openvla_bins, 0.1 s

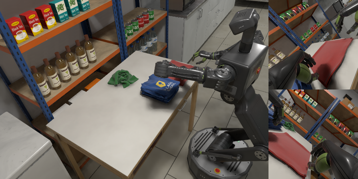R 502 -231 1717, -49 44 75, -76 -64 -12, 26, tips 15 26 124, 21 67 125, 4 67 125, -12 68 122, -28 70 109. L 357 -101 1589, -10 48 87, 43 81 -39, 26, tips 15 -26 125, 21 -67 125, 4 -67 125, -12 -68 121, -28 -70 110. Base. Camera 1872, -10 -76 -64

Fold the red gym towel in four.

125 124 121 124 124 116 68 128 128 128 128 128 128 128 128 128 128 128 128 128 128 128 124 120 127 122 135 130 70 128 128 128 128 128 128 128 128 128 128 128 128 128 128 128 128 128 128
